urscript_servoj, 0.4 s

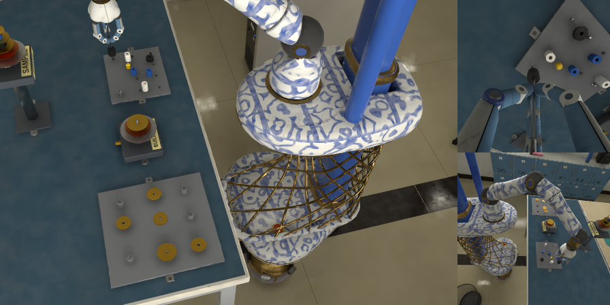R joints 21 50 -20 72 18 61 -142, 544 -314 906, 1 -1 -100, -15 99 -1, 1, tips 0 -9 146, 6 4 146, -7 4 146. Torso joints 532. Base. Camera 525 939 2028, -17 -55 -82, -97 25 3
servoj([0.3732, 0.8700, -0.3532, 1.2555, 0.3081, 1.0575, -2.4795])
rq_move(254)
set_thumb([0.000, -0.009, 0.146])
set_index([0.006, 0.004, 0.146])
set_middle([-0.007, 0.004, 0.146])
set_torso([0.532])
set_base([0.000, 0.000, 0.0000])

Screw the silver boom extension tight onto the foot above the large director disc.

servoj([0.2925, 0.6919, -0.3155, 1.3862, 0.2265, 1.0971, -2.5720])
rq_move(255)
set_thumb([0.000, 0.002, 0.140])
set_index([-0.007, -0.004, 0.137])
set_middle([0.006, -0.004, 0.138])
set_base([0.000, 0.000, 0.0004])
